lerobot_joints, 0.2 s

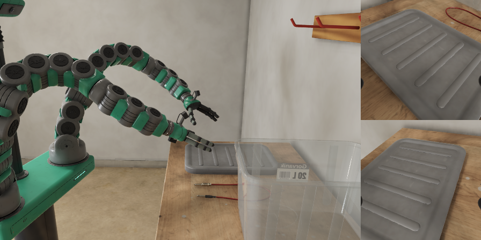R joints -16 7 -25 28 149 13 -20, 676 205 143, 68 58 -44, 63 -77 -4, 126, tips 0 -75 145, 12 74 147, -12 73 147. L joints 34 10 16 23 38 19 -19, 648 470 144, 70 -50 -51, -57 -82 2, 126, tips 0 75 146, 12 -74 147, -12 -73 147. Camera 888 -928 589, -24 92 -30, 97 25 1
{"right_j1.pos": -15.9, "right_j2.pos": 7.0, "right_j3.pos": -25.3, "right_j4.pos": 28.2, "right_j5.pos": 149.1, "right_j6.pos": 13.3, "right_j7.pos": -20.2, "right_grip.pos": 100, "right_thumb_x.pos": 0.0, "right_thumb_y.pos": -75.2, "right_thumb_z.pos": 145.4, "right_index_x.pos": 11.5, "right_index_y.pos": 73.7, "right_index_z.pos": 146.7, "right_middle_x.pos": -11.5, "right_middle_y.pos": 73.4, "right_middle_z.pos": 146.9, "left_j1.pos": 33.6, "left_j2.pos": 10.4, "left_j3.pos": 16.3, "left_j4.pos": 22.6, "left_j5.pos": 38.5, "left_j6.pos": 19.2, "left_j7.pos": -18.7, "left_grip.pos": 100, "left_thumb_x.pos": 0.0, "left_thumb_y.pos": 74.7, "left_thumb_z.pos": 145.6, "left_index_x.pos": 11.5, "left_index_y.pos": -74.1, "left_index_z.pos": 146.5, "left_middle_x.pos": -11.5, "left_middle_y.pos": -73.5, "left_middle_z.pos": 146.7}

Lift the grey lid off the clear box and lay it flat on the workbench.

{"right_j1.pos": -18.8, "right_j2.pos": 5.5, "right_j3.pos": -24.2, "right_j4.pos": 29.3, "right_j5.pos": 145.9, "right_j6.pos": 13.2, "right_j7.pos": -18.5, "right_grip.pos": 100, "right_thumb_x.pos": 0.0, "right_thumb_y.pos": -74.9, "right_thumb_z.pos": 145.6, "right_index_x.pos": 11.5, "right_index_y.pos": 73.6, "right_index_z.pos": 146.8, "right_middle_x.pos": -11.5, "right_middle_y.pos": 73.9, "right_middle_z.pos": 146.6, "left_j1.pos": 36.3, "left_j2.pos": 9.2, "left_j3.pos": 15.9, "left_j4.pos": 23.3, "left_j5.pos": 37.1, "left_j6.pos": 19.8, "left_j7.pos": -17.4, "left_grip.pos": 100, "left_thumb_x.pos": 0.0, "left_thumb_y.pos": 75.2, "left_thumb_z.pos": 145.4, "left_index_x.pos": 11.5, "left_index_y.pos": -74.1, "left_index_z.pos": 146.5, "left_middle_x.pos": -11.5, "left_middle_y.pos": -73.1, "left_middle_z.pos": 147.0}
